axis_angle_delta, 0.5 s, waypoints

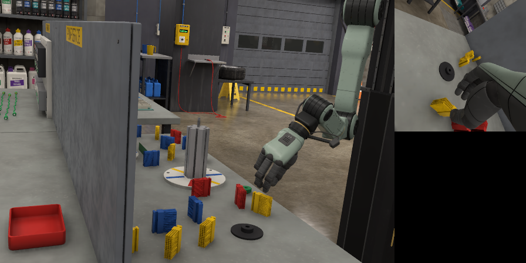R 503 238 101, 17 -29 -94, 87 50 0, 33, tips 20 30 148, 30 82 150, 8 82 150, -14 48 80. Base. Camera 1093 1260 510, -32 -92 -23, -95 31 7

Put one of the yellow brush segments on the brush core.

position: -0.1 -0.1 -2.8; rotation: 0.03 0.01 -1.00 0.5; gripper: 3.3; thumb: 0.0 0.0 0.0; index: 0.0 0.0 0.0; middle: 0.0 0.0 0.0; ring: 0.0 0.0 0.0
